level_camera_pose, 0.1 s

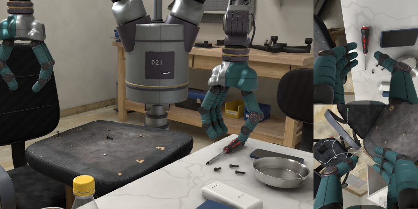R -452 256 1294, 0 100 0, 100 0 8, 56, tips 0 -43 232, 37 41 235, 0 41 235, -37 41 235. L 247 386 1180, 0 100 0, 77 0 -63, 61, tips 0 46 232, 37 -43 234, 0 -43 234, -37 -43 235. Camera 461, 0 25 97, 100 -1 0
R387564574500600500600500508056t500500500i500500500m500500500r500500500 L562596545500600500577500437061t500500500i500500500m500500500r500500500

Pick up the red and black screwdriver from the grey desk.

Ri500501500m500501500r500501500 L562597545500600500577500437055t500495500i500504500m500504500r500505500
